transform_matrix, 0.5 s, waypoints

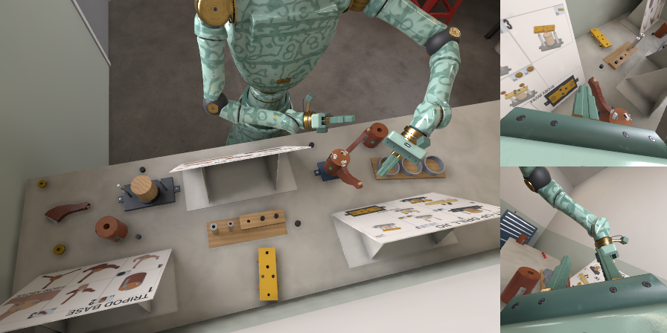R 415 153 215, 40 82 42, 45 -57 69, 50. L 624 174 214, 44 -61 -66, -81 -58 0, 0. Base. Camera 852 -331 966, -40 13 -91, 23 97 4
right matrix: -0.799 0.450 0.400 0.415 0.088 -0.570 0.817 0.153 0.595 0.688 0.415 0.215; gripper: 0.050
left matrix: 0.385 -0.812 0.439 0.624 -0.531 -0.583 -0.614 0.174 0.755 0.003 -0.656 0.214; gripper: 0.000
base: 0.000 0.000 0.000

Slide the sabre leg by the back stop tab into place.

right matrix: -0.684 0.661 0.309 0.444 0.037 -0.391 0.919 0.105 0.728 0.641 0.243 0.318
left matrix: 0.387 -0.812 0.438 0.623 -0.531 -0.584 -0.614 0.165 0.754 0.005 -0.656 0.209; gripper: 0.001
base: 0.000 0.000 -0.001
